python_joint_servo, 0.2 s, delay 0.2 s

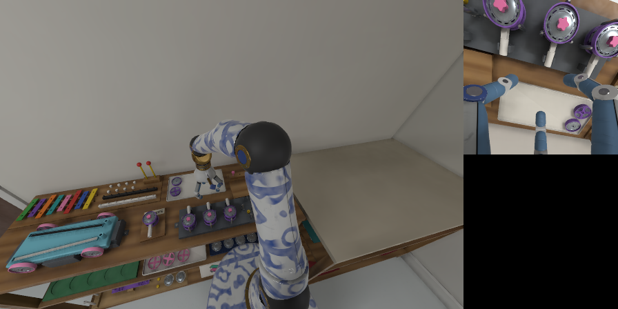R joints -9 22 13 106 -5 53 -51, 467 147 894, -2 1 -100, 25 97 0, 77, tips 0 -46 147, 40 23 147, -40 23 146. Torso joints 454. Base. Camera 22 132 1486, 73 -17 -66, -22 -98 0
arm.servo_j([-0.156, 0.383, 0.225, 1.850, -0.089, 0.932, -0.895])
arm.gripper.move(0.077)
arm.move_thumb(0.000, -0.046, 0.147)
arm.move_index(0.040, 0.023, 0.147)
arm.move_middle(-0.040, 0.023, 0.146)
torso.move(0.454)
base.move(0.000, 0.000, 0.000)

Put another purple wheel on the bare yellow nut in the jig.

arm.servo_j([-0.295, 0.589, 0.230, 1.545, -0.128, 1.027, -0.880])
arm.move_index(0.041, 0.023, 0.147)
